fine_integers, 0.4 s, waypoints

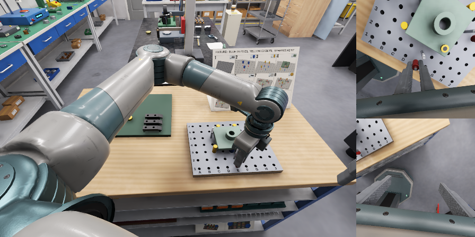R 453 -262 223, 0 0 -100, 0 -100 0, 128. L 493 9 64, 0 0 -100, 96 -29 0, 16. Base. Head 31 45. Camera 126 40 576, 60 36 -71, 51 -86 0
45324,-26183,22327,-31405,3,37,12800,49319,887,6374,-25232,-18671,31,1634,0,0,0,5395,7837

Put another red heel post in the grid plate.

45335,-26177,22323,-31419,4,36,12800,49333,961,5306,-25254,-18687,51,34,8,-8,-3,5393,7837
